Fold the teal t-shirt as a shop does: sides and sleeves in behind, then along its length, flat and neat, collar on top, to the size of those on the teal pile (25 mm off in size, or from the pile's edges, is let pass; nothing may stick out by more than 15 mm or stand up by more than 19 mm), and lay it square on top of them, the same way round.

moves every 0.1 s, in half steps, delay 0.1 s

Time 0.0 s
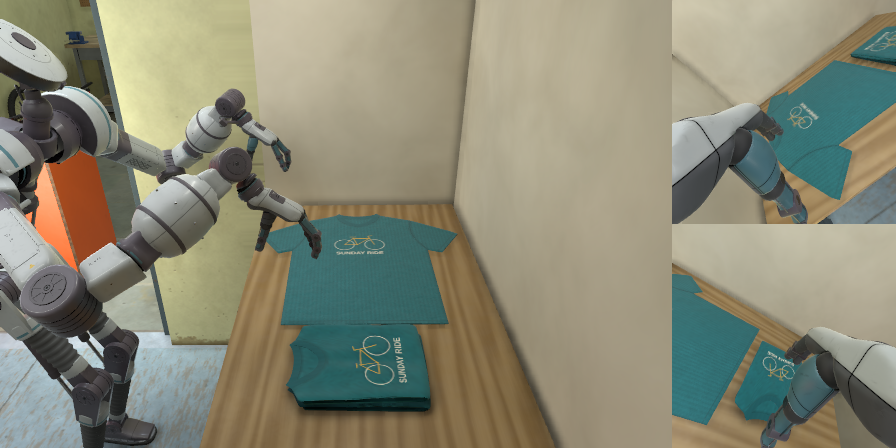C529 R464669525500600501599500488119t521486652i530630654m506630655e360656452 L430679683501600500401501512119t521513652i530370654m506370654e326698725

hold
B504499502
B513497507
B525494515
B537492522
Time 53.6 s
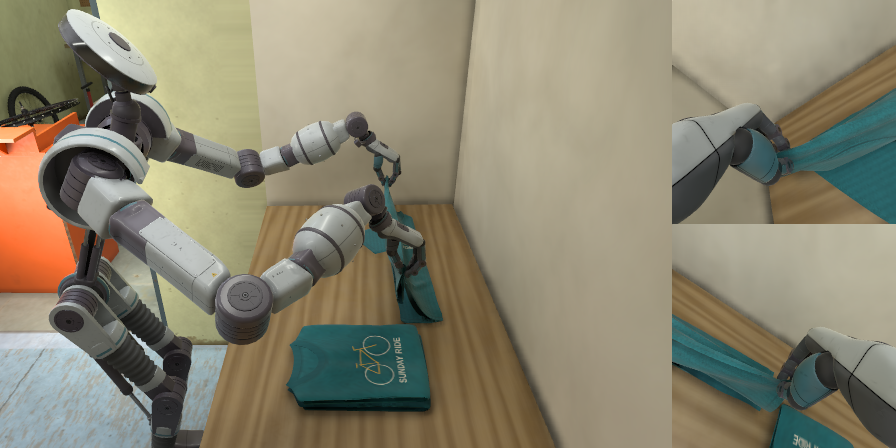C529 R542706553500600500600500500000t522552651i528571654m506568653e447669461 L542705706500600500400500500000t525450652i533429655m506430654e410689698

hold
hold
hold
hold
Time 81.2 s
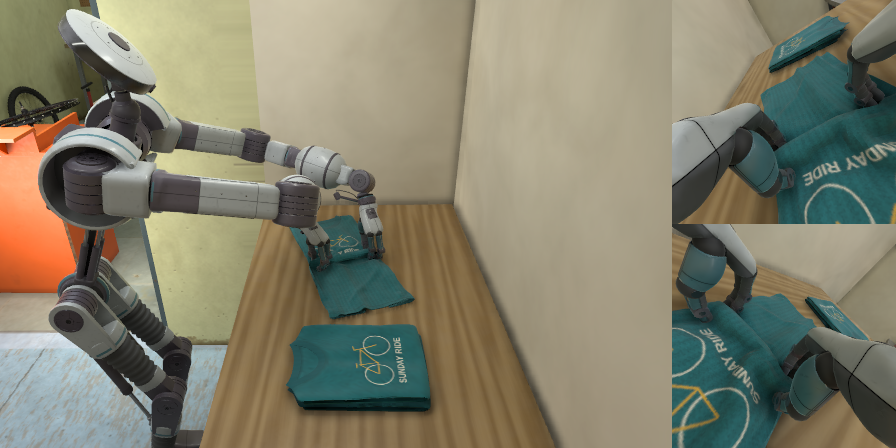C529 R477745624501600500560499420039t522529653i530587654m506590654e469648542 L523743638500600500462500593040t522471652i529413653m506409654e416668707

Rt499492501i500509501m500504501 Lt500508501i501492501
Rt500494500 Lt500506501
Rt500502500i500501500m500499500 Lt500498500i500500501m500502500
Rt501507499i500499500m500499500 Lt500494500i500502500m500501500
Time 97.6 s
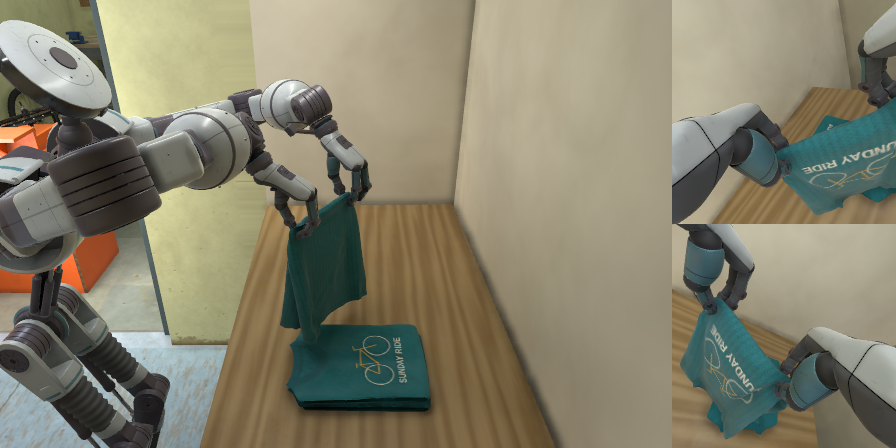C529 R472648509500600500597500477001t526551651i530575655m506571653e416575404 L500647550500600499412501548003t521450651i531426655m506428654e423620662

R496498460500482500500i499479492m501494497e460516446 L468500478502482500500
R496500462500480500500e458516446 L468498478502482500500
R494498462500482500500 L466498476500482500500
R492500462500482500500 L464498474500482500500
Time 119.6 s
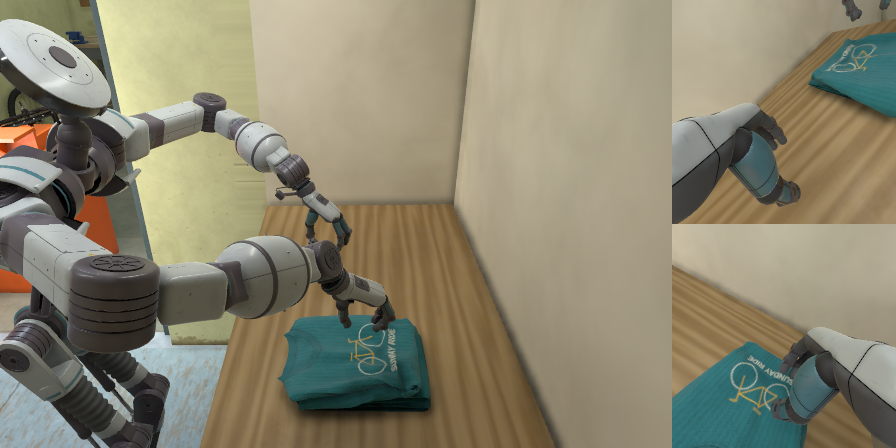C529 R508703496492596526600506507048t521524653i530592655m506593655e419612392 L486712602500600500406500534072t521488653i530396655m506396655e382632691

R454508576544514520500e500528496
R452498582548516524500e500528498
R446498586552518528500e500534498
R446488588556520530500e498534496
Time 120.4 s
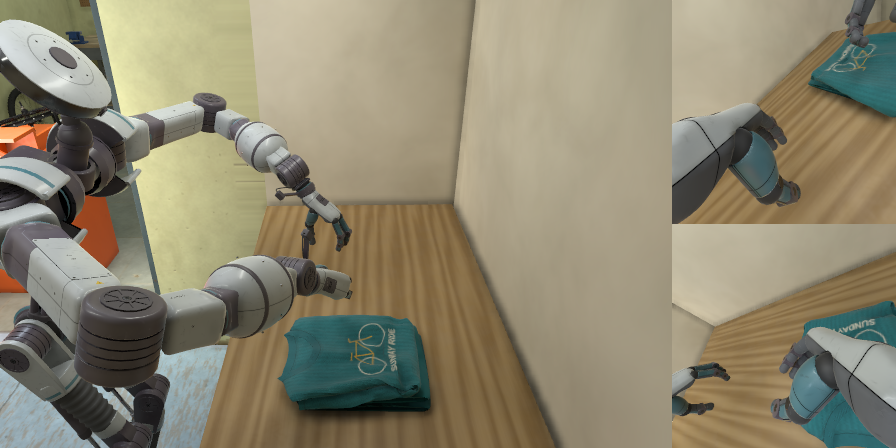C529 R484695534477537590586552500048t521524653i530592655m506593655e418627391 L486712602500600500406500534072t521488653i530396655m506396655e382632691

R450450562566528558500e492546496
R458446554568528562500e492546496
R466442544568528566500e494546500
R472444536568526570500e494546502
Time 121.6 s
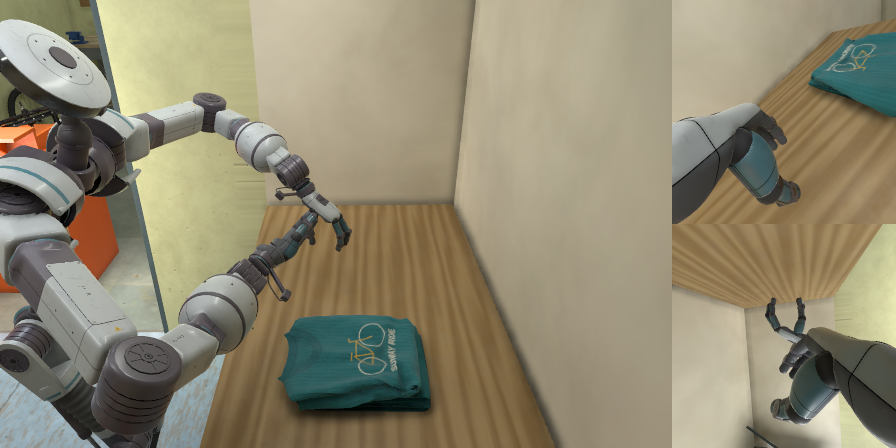C529 R479664547576446536486539591048t521524653i530592655m506593655e417656396 L486712602500600500406500534072t521488653i530396655m506396655e382632691

R506518480570516574500e496548518
R504528480570516570500e496548520
R500534482568516566500e498546522
R496542484566516564500e498546522
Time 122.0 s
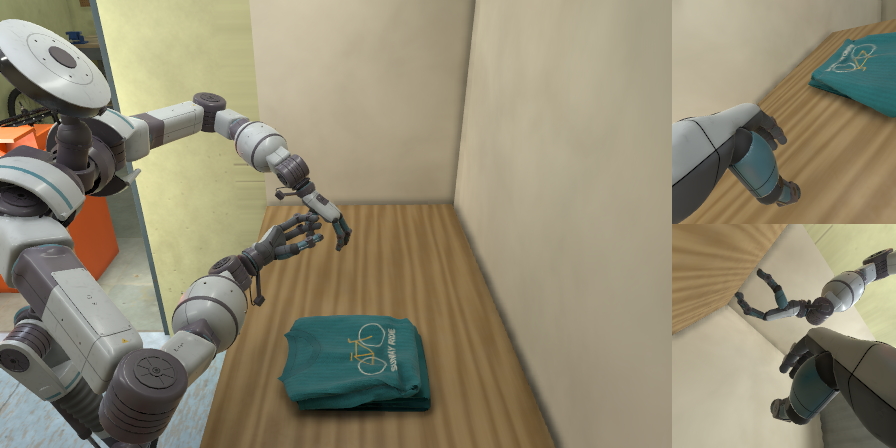C529 R481672541599485505492480598048t521524653i530592655m506593655e416666400 L486712602500600500406500534072t521488653i530396655m506396655e382632691

R492544484564518560500e496544522
R488544486562520554500e496542524
R484546486558522552500e496542524
R480548486554522548500e496540522
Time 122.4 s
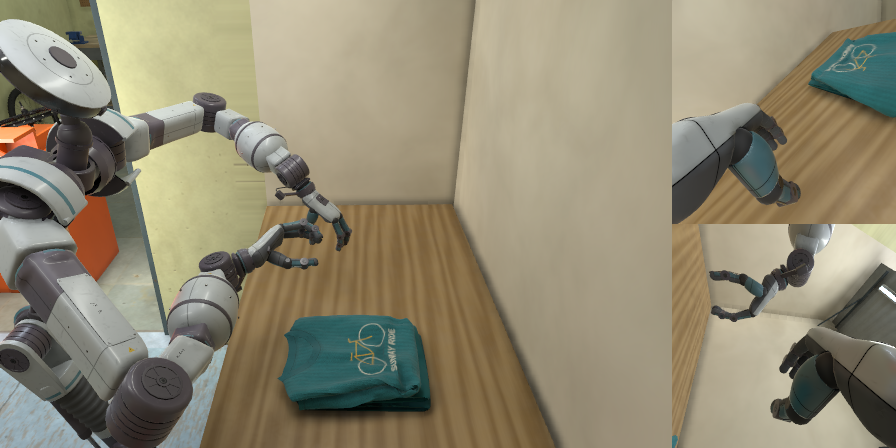C529 R478684537596529494523441577048t521524653i530592655m506593655e415675404 L486712602500600500406500534072t521488653i530396655m506396655e382632691

R476546488550522544500e496538522
R476544488548522540500e494534522
R474540490542522536500e494532522
R472538492538522532500e494530522
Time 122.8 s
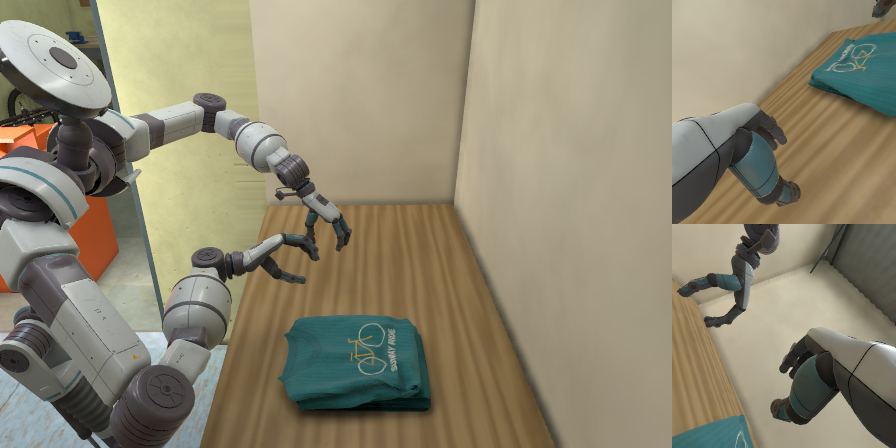C529 R472695535581559496554430546048t521524653i530592655m506593655e414682408 L486712602500600500406500534072t521488653i530396655m506396655e382632691

R474534492534522528500e494528520
R474532492528520524500e496524518
R476528492524518522500e496520516
R478522494520516520500e496518514
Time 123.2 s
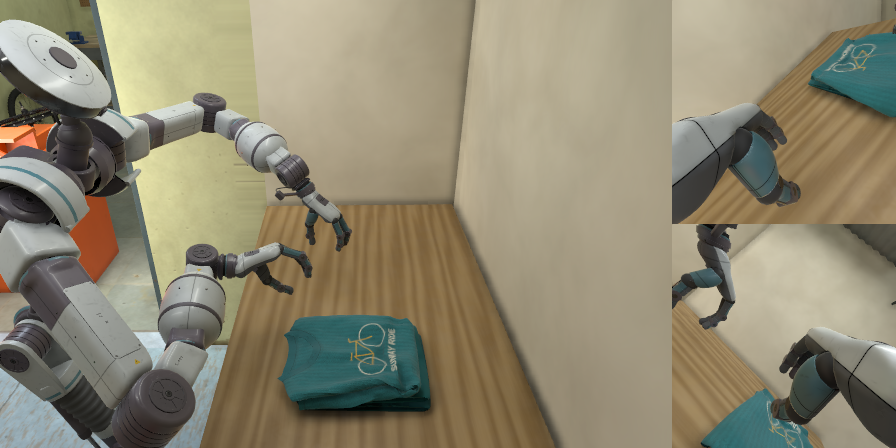C529 R466703533567574500572434521048t521524653i530592655m506593655e412687411 L486712602500600500406500534072t521488653i530396655m506396655e382632691

R482518494518516516500e496514512
R484516494514512512500e496512510
R488512496510510508500e498510508
R492508498506506506500e500508506
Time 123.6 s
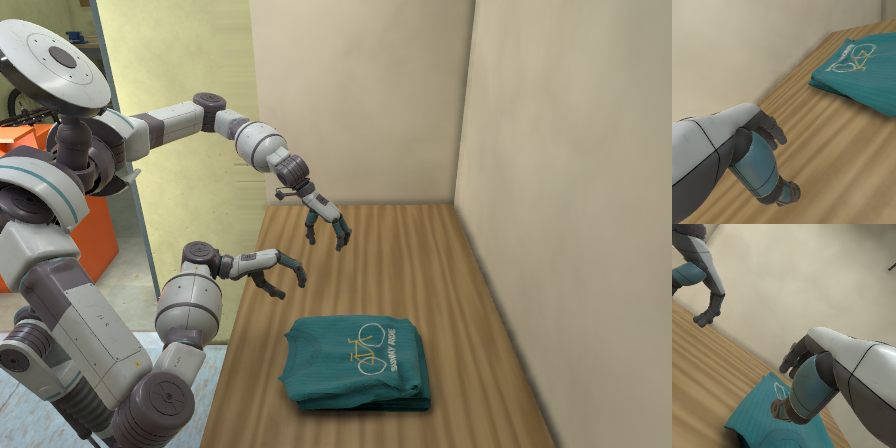C529 R462707532560580503580440506048t521524653i530592655m506593655e411690413 L486712602500600500406500534072t521488653i530396655m506396655e382632691

Re502504504
R498502500500502502500
hold
R500500500500500500500
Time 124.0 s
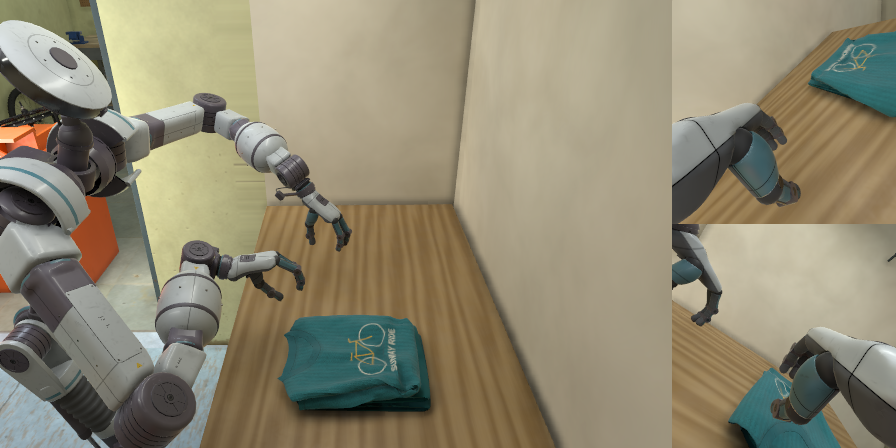C529 R461707532559581503581441504048t521524653i530592655m506593655e411691413 L486712602500600500406500534072t521488653i530396655m506396655e382632691

hold
R500502500t500499500i500501500m500501500
R496510506500500498500
R492518510t500498500i500502500m500502500
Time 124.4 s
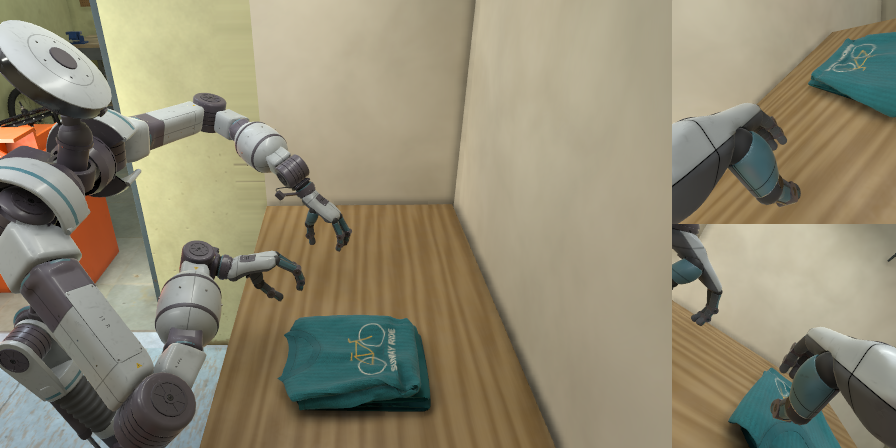C529 R461708532559581503581441504049t521523653i530593655m506593655e411692414 L486712602500600500406500534072t521488653i530396655m506396655e382632691

R490524512500500496500m500501500
R490530512500500494500t501498500m500501500e494514512
R492534514500502494500i500501500m500501500e494516514
R494536514500502494500t500498500i500502500e492520514
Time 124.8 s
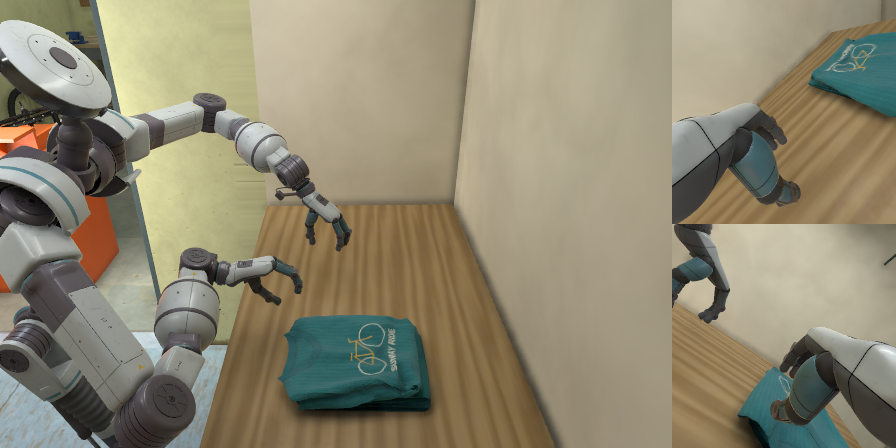C529 R459714535562578503578438504052t521522653i530594655m506595655e410695416 L486712602500600500406500534072t521488653i530396655m506396655e382632691

R494540514t500498500m500502500e490522514
R494542514500500496500e488522512
R498540512502502494500t500498500i500502500m500502500e490518512
R500542510502502494500
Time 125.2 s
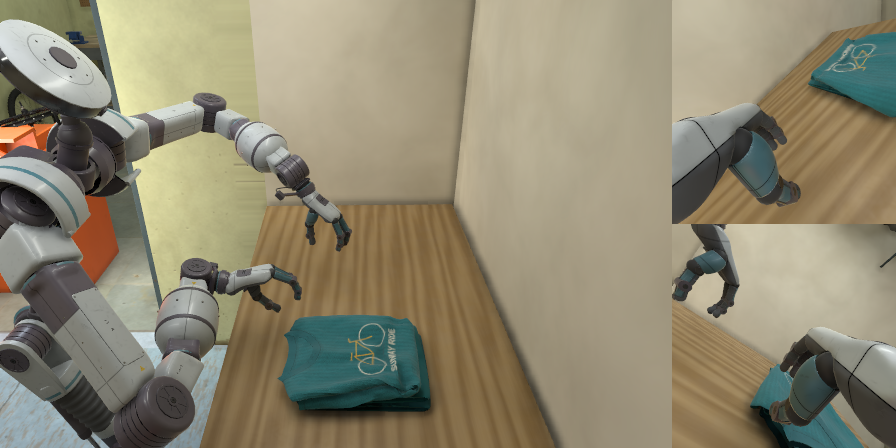C529 R458723538565576502576435503056t521520653i530596655m506597655e407700419 L486712602500600500406500534072t521488653i530396655m506396655e382632691

R504540510500502496500t500498500m500502500
R508538508500502496500i500501500
R510534506500502496500t500498500i500501500e498512512
R508532504500502498500i500502500m500501500e500508510
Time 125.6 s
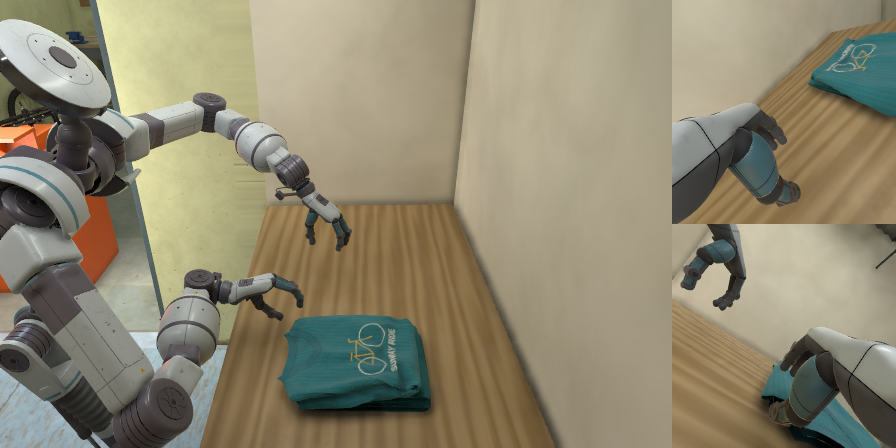C529 R460731540568574501574432501059t521518653i530598655m506598655e406704422 L486712602500600500406500534072t521488653i530396655m506396655e382632691

R510526504500502498500
R508520502500502498500
R504512502
hold
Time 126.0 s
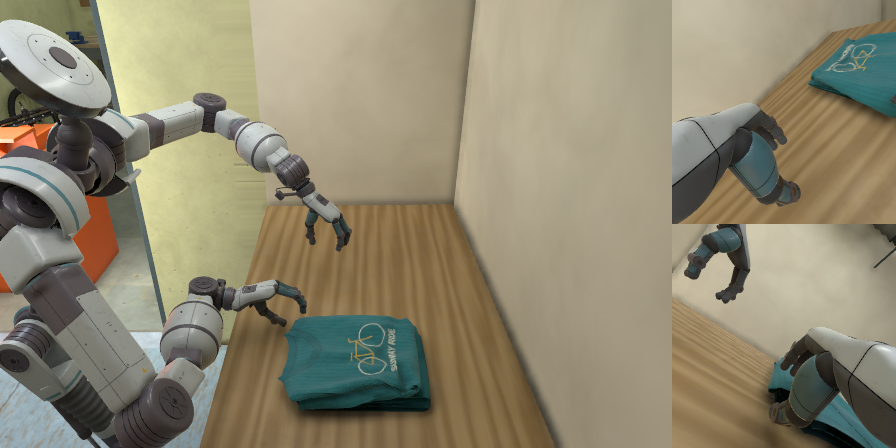C529 R461735540569573500573431500061t521517653i530599655m506599655e405705424 L486712602500600500406500534072t521488653i530396655m506396655e382632691

hold
R502500498
R508504498
R516510500
R522514500
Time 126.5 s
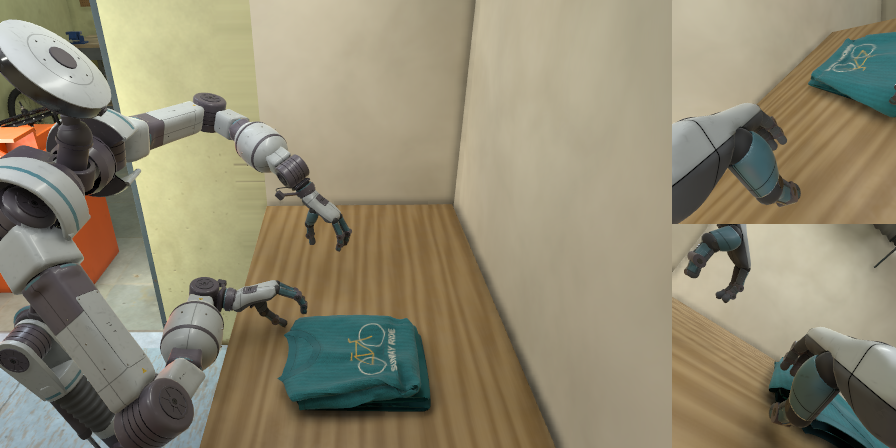C529 R463736540568573500573432500061t521517653i530599655m506599655e405705424 L486712602500600500406500534072t521488653i530396655m506396655e382632691

R524512500e508494502
R528508500e512492502
R532504500e510492502
R534504500e510492502
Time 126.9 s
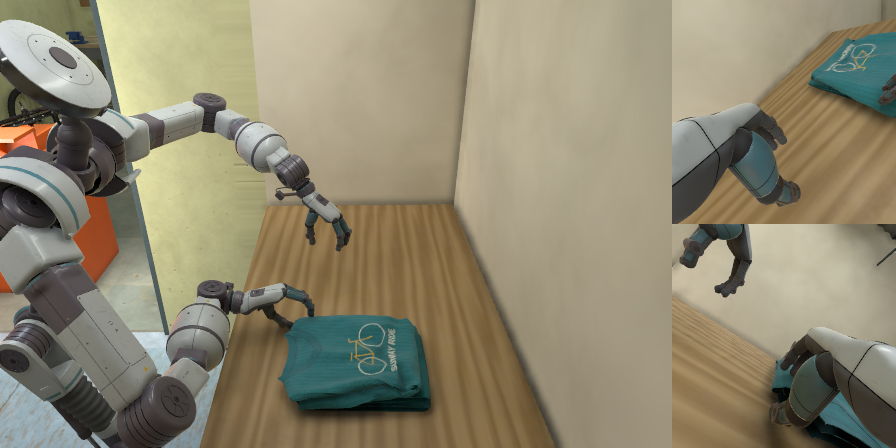C529 R469738540569573500573431500061t521517653i530599655m506599655e407704424 L486712602500600500406500534072t521488653i530396655m506396655e382632691

R534502500e510490502
R534500500e510490502
R536498498e510490502
R534500498e510492502
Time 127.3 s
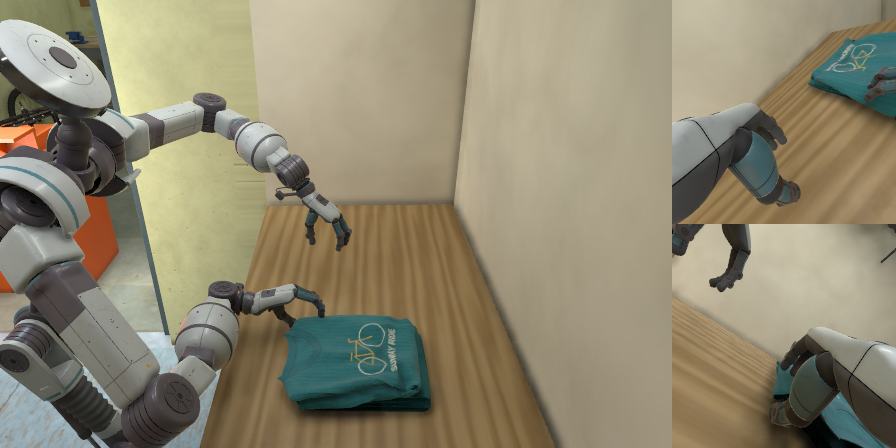C529 R476738540569573500573431500061t521517653i530599655m506599655e409702425 L486712602500600500406500534072t521488653i530396655m506396655e382632691

R530500500e510494502
R526500500e508494502
R520500500t500502500i499498500m500498500
R510498500t500504500
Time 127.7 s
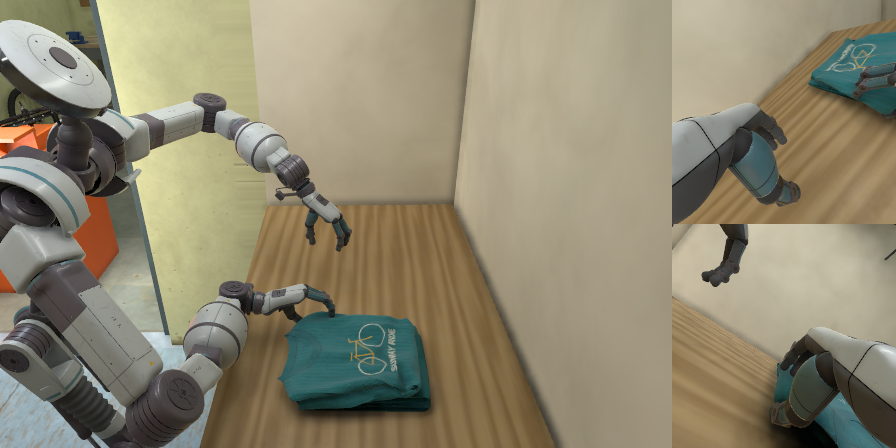C529 R483739540568573500573432500061t521517653i530599655m506599655e411701425 L486712602500600500406500534072t521488653i530396655m506396655e382632691

Rt501511499i500493499m500496499
R498498500t502521497i500487498m500493498
Rt502530493i500480496m500489497
R498498500t502526494i500482497m500489498
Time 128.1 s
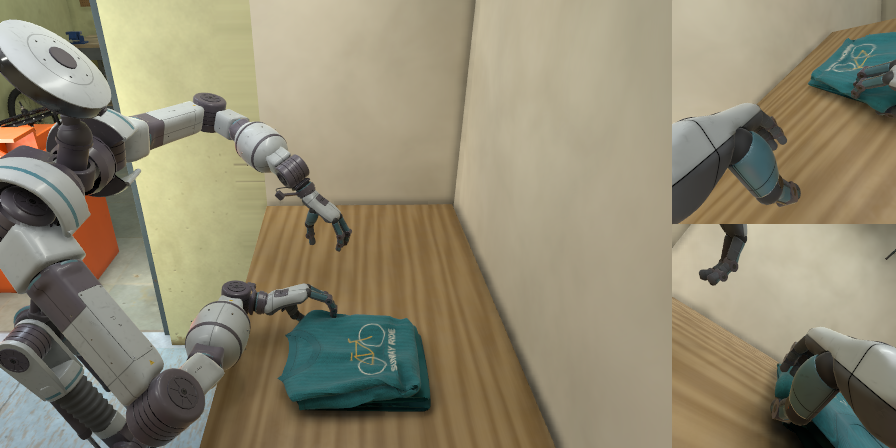C529 R483738540568573500573432500039t522532652i530589653m506593653e411700425 L486712602500600500406500534072t521488653i530396655m506396655e382632691

R498498500t501518496i500487498m500490499
R496500500t500506500m500493500
R496500500t499499502i500498501m500494501
Rt499495503i500500501
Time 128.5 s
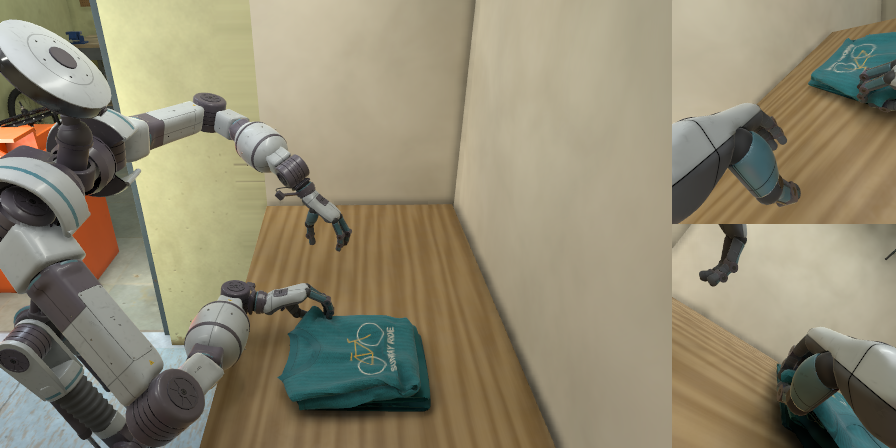C529 R483738540568573500573432500006t523552648i530574651m506582652e411701425 L486712602500600500406500534072t521488653i530396655m506396655e382632691

R498498500t499494503i500501502
R496498500t499494502i500502501m500498500
Rt499495502
R498498500t499495502i500502501m500499501
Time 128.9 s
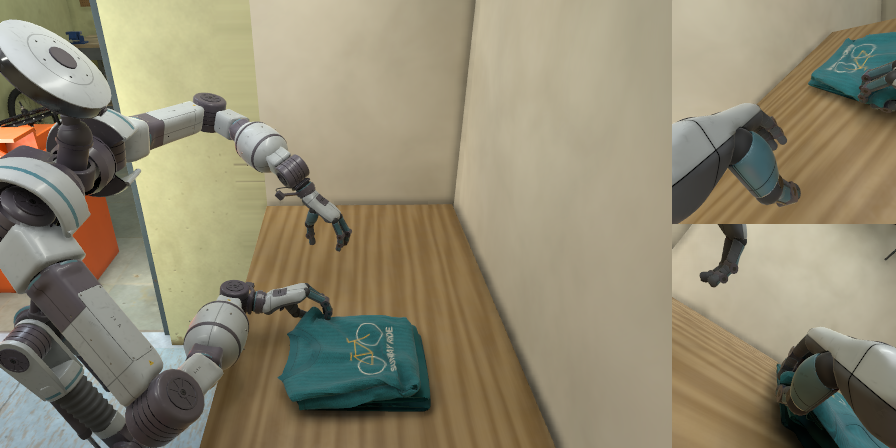C529 R482738540569573500573431500012t522545651i530576653m506580653e411701425 L486712602500600500406500534072t521488653i530396655m506396655e382632691

R498498500t499494502i500503501m500501501
R496498500
Rt501506499i500498499m500498499
R498498500t502517495i500490497m500494498
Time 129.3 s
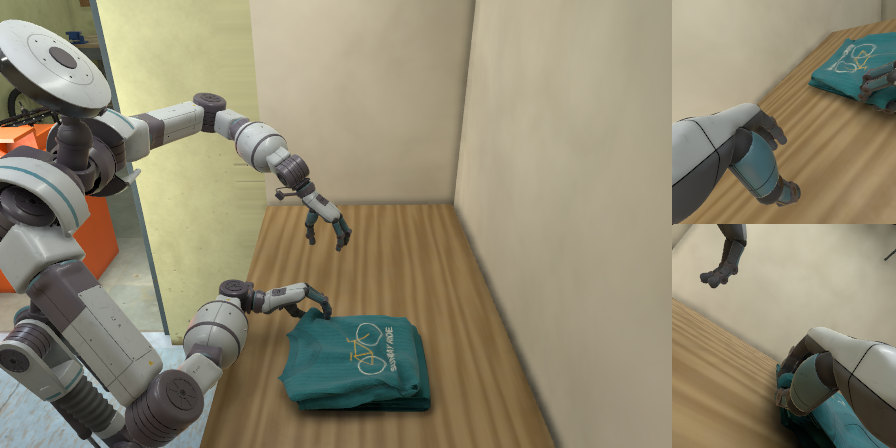C529 R481737540568573500573432500020t521540653i530579654m506581654e411701425 L486712602500600500406500534072t521488653i530396655m506396655e382632691

R498498500t503527490i500484494m501490496
Rt503523491i500485495
Rm500494498
Rt502517493i499488496m500496499
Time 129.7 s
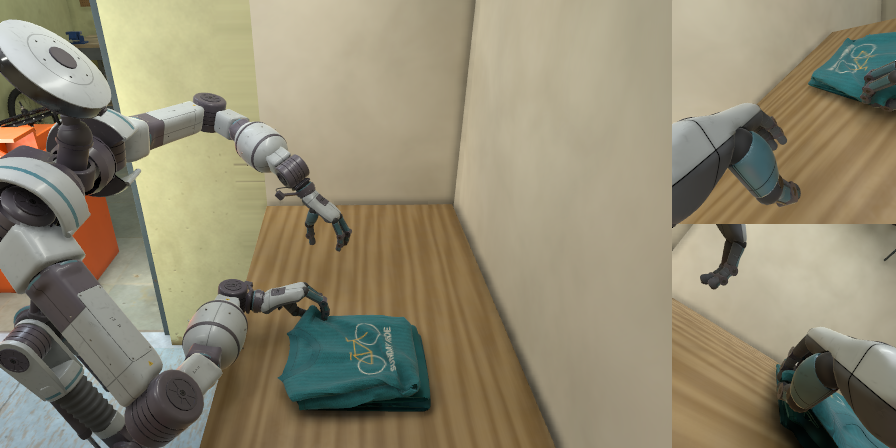C529 R481737540569573500573431500000t523552650i530573652m506573652e411701425 L486712602500600500406500534072t521488653i530396655m506396655e382632691

Rt502518493i499487496m500496499
Ri499486496m500496499
Rt502519492i499485495m500495499
Ri499484495m500495499
Rt502520491m500494498
Ri500484494
Rt503521491i500483494
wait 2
Rt502522490m501495498
R500498500
R500488498500500502500 L498500492500498500500
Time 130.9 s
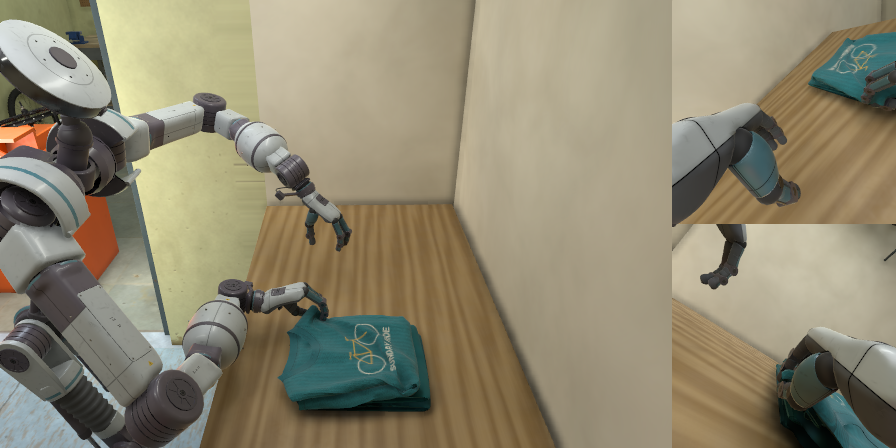C529 R481737540569573500573431500000t522552651i529572654m506570652e411701425 L486712602500600500406500534072t521488653i530396655m506396655e382632691

R502474496500498502500m500495498e510484492 L494500484
R506466494500498502500e512478488 L492500480500496500500
R508462494500498502500i500483493e510478486 L492500478
R508460494500496504500m500495498e510478484 L492500476500494500500
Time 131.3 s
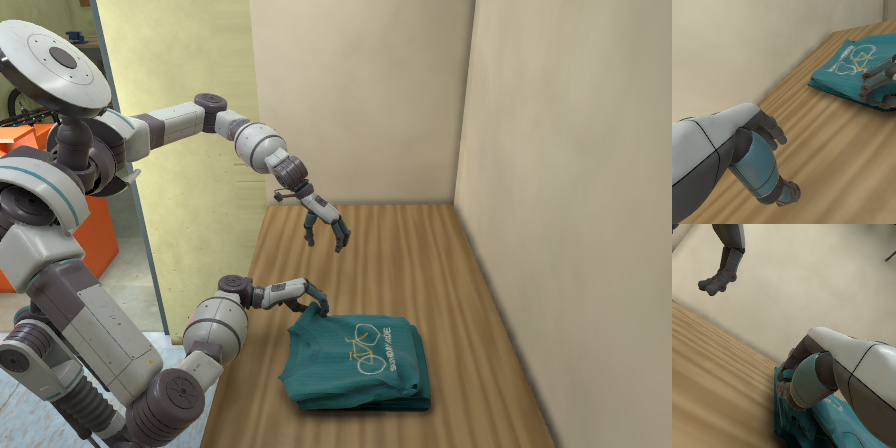C529 R482731539567574501574433501000t522552651i529572654m506569652e412697423 L485712599500600500405500532072t521488653i530396655m506396655e383632690

R508456492500496504500e510476482 L492500474500494500500t500501500i500499500m500499500
R510452488500496504500e510474480 L494500470500496500500
R514450486500496504500t503523490e510470478 L496500466500496500500
R516450484500494506500e510464474 L496502466500494500500
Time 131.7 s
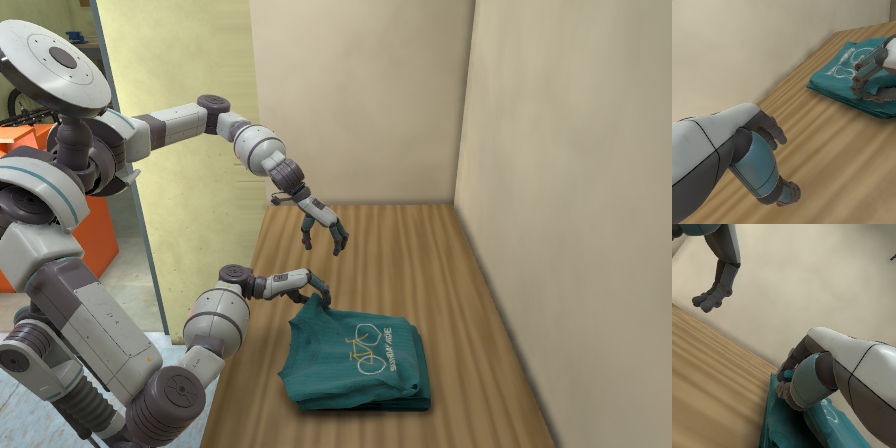C529 R484722537565576503576435503000t522552651i529572654m506568652e415691418 L483712593500600500404500528073t521489653i530395655m506395655e387634688

R516450482500492506500e510458468 L494502464500494500500m500499500
R520448476498490508500e508452462 L494504462500494500500
R520450472498488510500i500482493e504446456 L496504462500494500500
R524448466500488510500e500440452 L496502462500494500500
